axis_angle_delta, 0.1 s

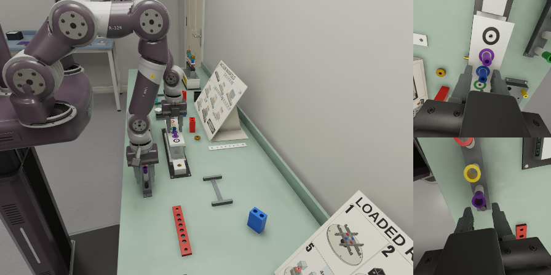R 284 -198 863, 0 0 -100, 99 -10 0, 36. L 437 11 916, 0 0 -100, -99 10 0, 36. Base. Camera 241 -870 1436, 30 79 -53, 94 -34 4

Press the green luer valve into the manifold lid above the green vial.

right position: -0.1 0.0 0.0
left position: -0.1 0.0 0.3; rotation: -0.40 -0.92 -0.04 0.1
base: 0.0 0.0 0.0
